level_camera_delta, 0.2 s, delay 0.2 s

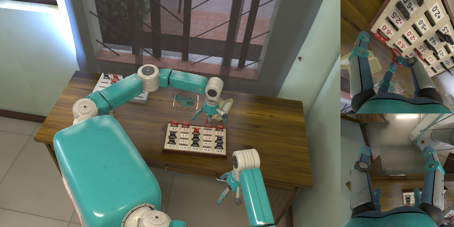R 239 1016 519, 0 100 0, -53 0 85, 126, tips 0 -73 123, 72 0 123, 0 72 123, -72 0 123. L 190 1102 941, 0 100 0, -12 0 -99, 0, tips 0 6 123, 75 0 122, 0 -6 123, -76 0 122. Base. Camera 1197, 0 75 67, 100 0 0

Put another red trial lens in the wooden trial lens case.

R500500500i500500500 L500507497t500493496i500500500m500512493r500500500 B500500500
